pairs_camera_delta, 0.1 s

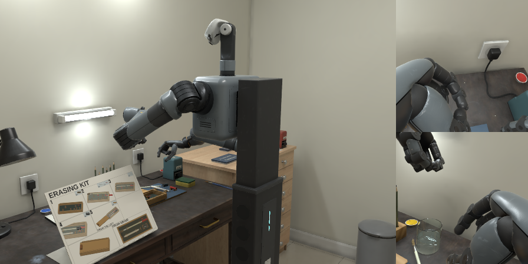R -189 137 2113, -54 83 -17, -81 -45 39, 16, tips 17 23 123, 26 69 125, 6 44 75, -13 40 66. L -292 64 2053, 56 68 47, 79 -26 -56, 0, tips 17 -39 107, 24 -50 109, 6 -44 69, -13 -41 61. Base. Camera 696, 0 -98 -19

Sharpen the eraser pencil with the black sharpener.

R: position x=+12 y=+30 z=+0 rotation rx=-2.3 ry=+13.2 rz=-7.2 grip=-1 thumb thumb_x=+0 thumb_y=+0 thumb_z=+0 index index_x=+0 index_y=+0 index_z=+0 middle middle_x=+0 middle_y=+0 middle_z=+0 ring ring_x=+0 ring_y=+0 ring_z=+0 | L: position x=+0 y=+0 z=+0 grip=+1 thumb thumb_x=+0 thumb_y=-1 thumb_z=-1 index index_x=+0 index_y=+2 index_z=-1 middle middle_x=+0 middle_y=+0 middle_z=+0 ring ring_x=+0 ring_y=+0 ring_z=-1 | base forward=+0 left=+0 turn_left=+0.0
